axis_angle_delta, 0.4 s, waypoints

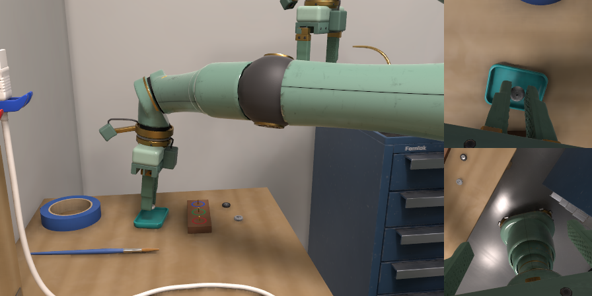R 486 -18 279, 0 0 -100, 0 -100 0, 110. L 697 244 41, 11 6 -99, 52 -85 1, 17. Camera 105 782 387, 58 -76 -29, -79 -61 0

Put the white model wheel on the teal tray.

right position: 0.0 0.0 0.0
left position: -0.2 -0.1 -1.8; rotation: -0.77 -0.64 0.01 0.4; gripper: 1.2
